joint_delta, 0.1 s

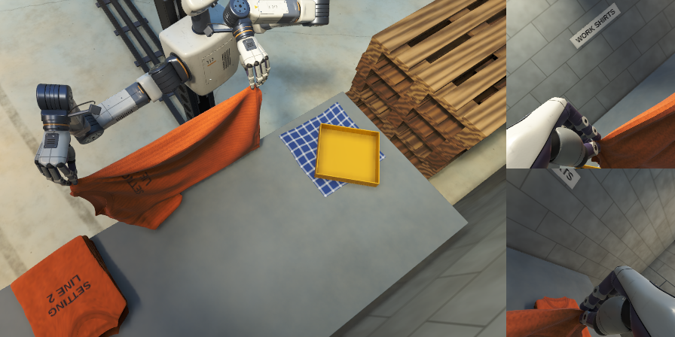R joints 128 99 -60 100 56 -100 18, 304 -680 1212, 34 -31 -89, 65 -61 46, 0, tips 15 36 126, 22 49 125, 4 50 127, -13 47 122, -28 49 109. L joints 120 13 -63 113 67 -97 76, 413 -86 1204, 42 -17 -89, -82 34 -46, 0, tips 14 -39 125, 21 -51 126, 4 -49 126, -13 -47 122, -27 -49 109. Torso joints 553. Base. Camera 866 -556 2006, -28 30 -91, 70 71 2

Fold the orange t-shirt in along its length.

R514443551466440455469500t502525491i498492496m500492496r500500500l500500500 L541495521470518503480500t503480492i499513495m501505497r500499500l500499500 B500500500
